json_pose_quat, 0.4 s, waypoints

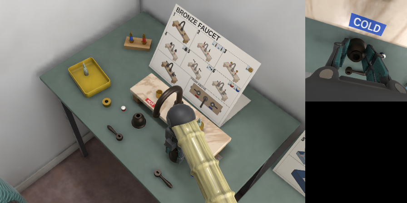R 510 -480 46, 0 0 -100, -50 -87 0, 43. Camera -14 -563 1129, 54 18 -82, 29 -96 -1
{"arm": {"position": [0.510, -0.480, 0.046], "rotation": [0.001, -0.966, 0.260, 0.000], "gripper": 0.043}}

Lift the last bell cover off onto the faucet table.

{"arm": {"position": [0.509, -0.480, 0.034], "rotation": [0.001, -0.966, 0.259, -0.002], "gripper": 0.034}}
